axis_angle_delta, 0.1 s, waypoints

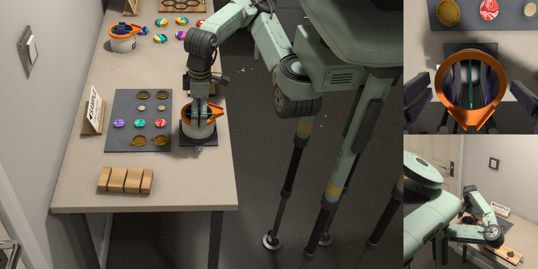R 496 -71 80, 0 0 -100, -12 -99 0, 120. Base. Camera 645 861 886, -12 -72 -69, -99 15 2

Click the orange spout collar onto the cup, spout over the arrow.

position: -0.1 0.0 1.0; rotation: 0.04 -0.99 -0.14 0.5
base: 0.0 0.0 0.0
